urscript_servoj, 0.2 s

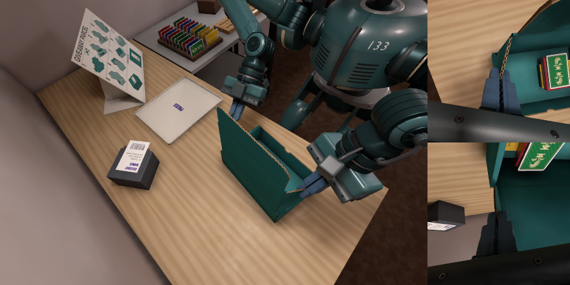R joints 133 35 -121 120 -107 54 79, 507 -97 162, 68 16 -71, -23 97 0, 2. L joints 106 41 -82 93 92 -86 26, 546 160 200, 38 -18 -91, -45 -89 -1, 2. Torso joints 247. Base. Camera 746 175 617, -29 -48 -83, -74 66 -12
servoj([2.3264, 0.6195, -2.1190, 2.0869, -1.8676, 0.9360, 1.3755]) # right
rq_move(250) # right
servoj([1.8473, 0.7181, -1.4238, 1.6168, 1.6014, -1.5001, 0.4607]) # left
rq_move(251) # left
set_torso([0.247])
set_base([0.000, 0.000, 0.0000])

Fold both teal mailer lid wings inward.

servoj([2.3261, 0.4276, -2.0903, 2.0197, -1.8294, 1.1370, 1.6831]) # right
rq_move(255) # right
servoj([1.9044, 0.6525, -1.4867, 1.6494, 1.5403, -1.5402, 0.8140]) # left
rq_move(254) # left
